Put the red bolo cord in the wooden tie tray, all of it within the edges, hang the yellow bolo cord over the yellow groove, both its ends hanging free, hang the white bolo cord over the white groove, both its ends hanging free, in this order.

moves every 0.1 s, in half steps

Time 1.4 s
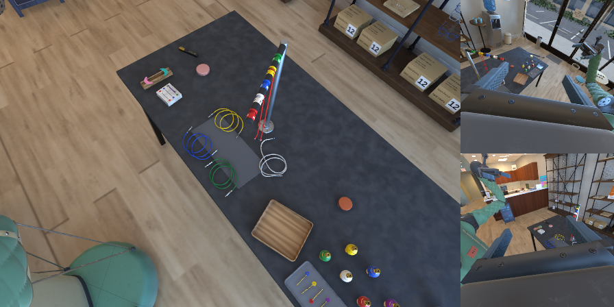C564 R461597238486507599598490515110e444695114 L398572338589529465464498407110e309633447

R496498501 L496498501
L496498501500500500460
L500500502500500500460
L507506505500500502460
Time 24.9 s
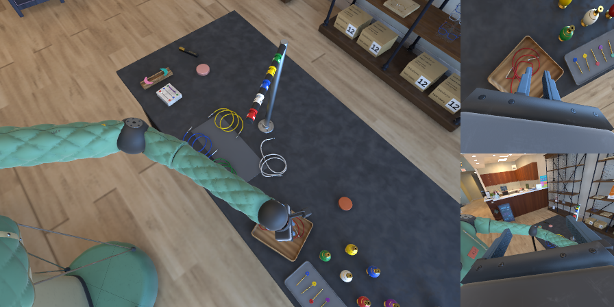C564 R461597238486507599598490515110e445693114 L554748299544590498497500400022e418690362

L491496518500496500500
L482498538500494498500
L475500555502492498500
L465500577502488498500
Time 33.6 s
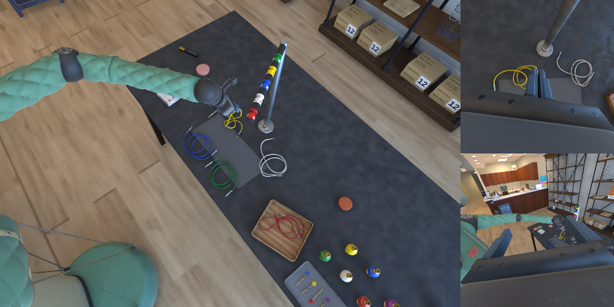C564 R461597238486507599598490515110e444695114 L507731417553582523541500409002e354682429

L496382478500524500500
L496384476500524500500
L494384479500524500500
L494386479500522500500
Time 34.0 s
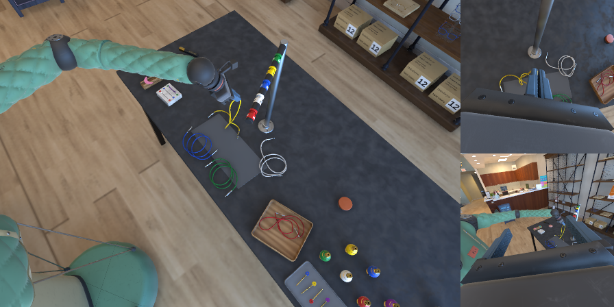C564 R461597238486507599598490515110e444695114 L507710413556582515526500404002e352672433

L496386476500522498500
L496386476498524500500e514450508
L494384479498524500500
L493380475500524500500
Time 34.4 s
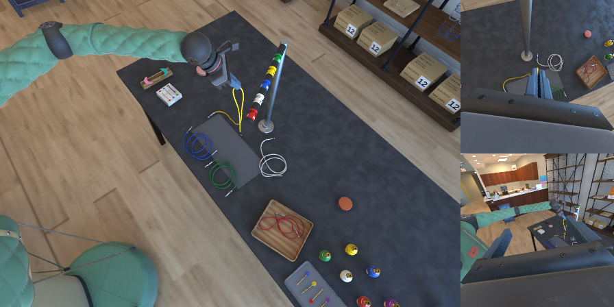C564 R461597238486507599598490515110e444695114 L506684408558582505508500400002e353662436

L491384471500524500500
L490386465500524498500
L489390459500522498500
L487390450500522500500
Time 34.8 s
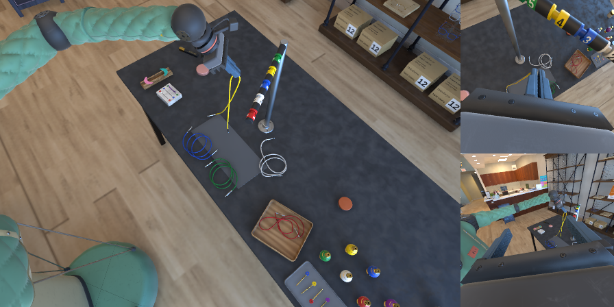C564 R461597238486507599598490515110e444695114 L505661400558581495492500400002e355653437

L486394444500520500500
L483400436500520500500
L481408430500520500500
L480422424500516500500
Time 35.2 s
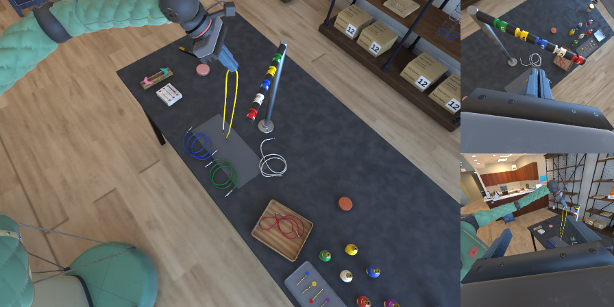C564 R461597238486507599598490515110e444695114 L502642386557581487478501403002e360645435

L479438418498512500500
L485462413498508500500
L491482414e539490481
L497494413e543492478
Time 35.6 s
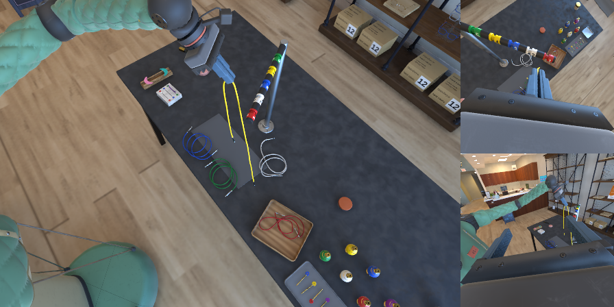C564 R461597238486507599598490515110e444695114 L500635368556581485473500404002e366640433

L501496416
L504498422
L507496428
L508496442
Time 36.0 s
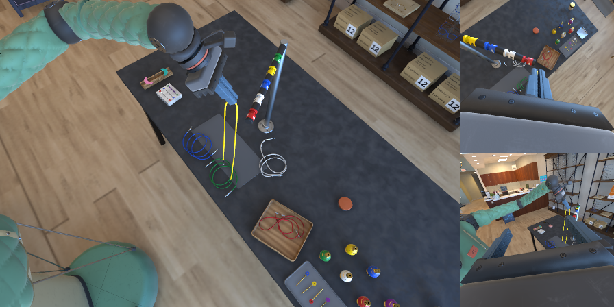C564 R461597238486507599598490515110e444695114 L502635352556581484473500404002e374639429

L511496447
L513496461
L515498469
L516498477
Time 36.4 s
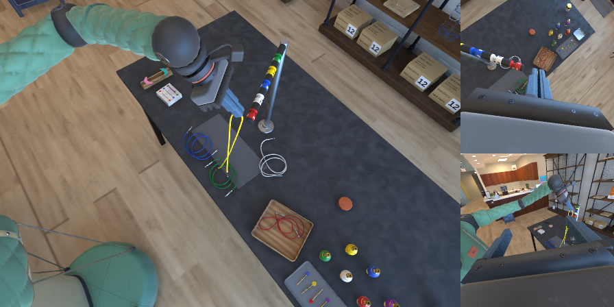C564 R461597238486507599598490515110e444694114 L505635344556581484473500404002e381638424

L517496483
L513496492
L508496497
hold
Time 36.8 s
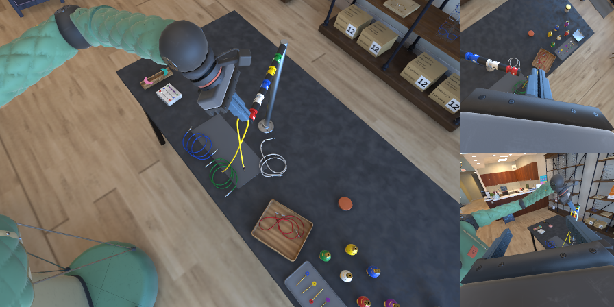C564 R461597238486507599598490515110e444694114 L509635342556581484473500404002e384638422

hold
hold
hold
hold
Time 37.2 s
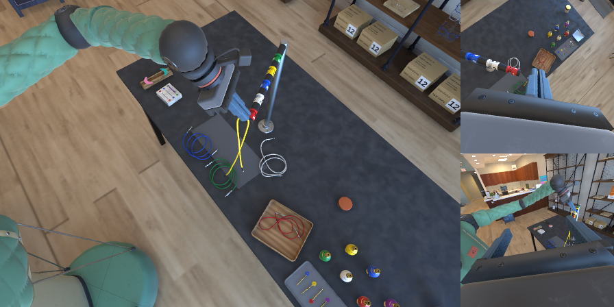C564 R461597238486507599598490515110e444694114 L509635342556581484473500404002e384638422

L496496501
hold
L494496501
hold
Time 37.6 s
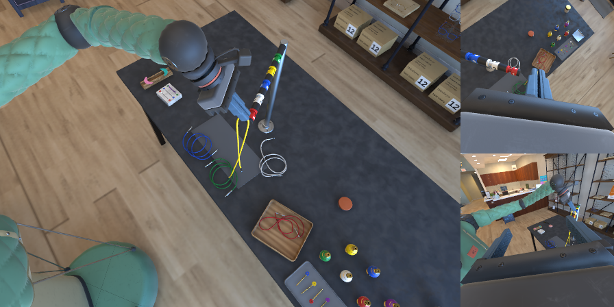C564 R461597238486507599598490515110e444694114 L508635342556581484473500404002e384638422

hold
hold
hold
hold
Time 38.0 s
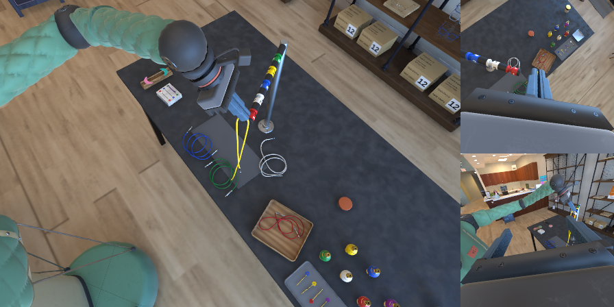C564 R461597238486507599598490515110e444694114 L508635342556581484473500404002e384638422

hold
hold
hold
hold
